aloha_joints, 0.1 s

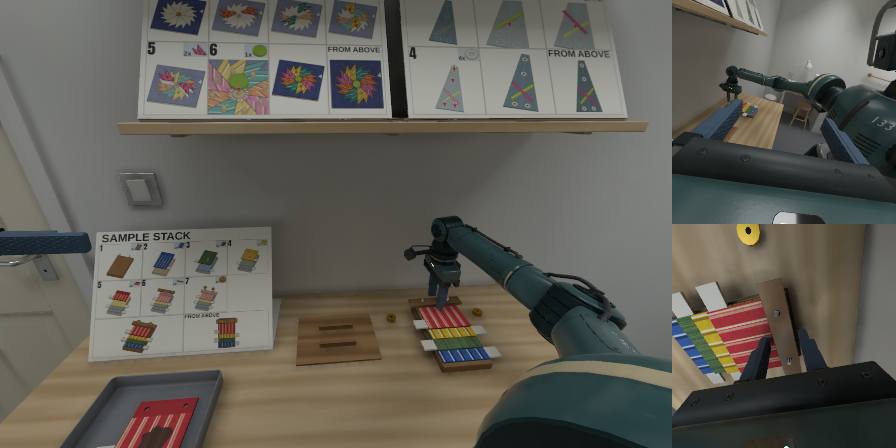R joints 44 65 -31 59 66 -94 -78, 437 -611 61, -1 -1 -100, 88 -48 -1, 40. L joints 57 23 -18 96 -52 88 -37, 397 61 414, -39 -92 -7, -92 39 3, 110. Torso joints 411. Base. Camera 106 -52 535, 76 -51 -39, -56 -83 0
[0.988, 0.396, -0.316, 1.681, -0.901, 1.533, -0.642, 1.00, 0.760, 1.141, -0.535, 1.029, 1.158, -1.647, -1.358, 0.36, 0.411, 0.000, 0.000, 0.000]

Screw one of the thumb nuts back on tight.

[0.988, 0.396, -0.316, 1.681, -0.901, 1.533, -0.642, 1.00, 0.774, 1.147, -0.532, 1.038, 1.157, -1.668, -1.355, 0.40, 0.411, 0.000, 0.000, 0.000]
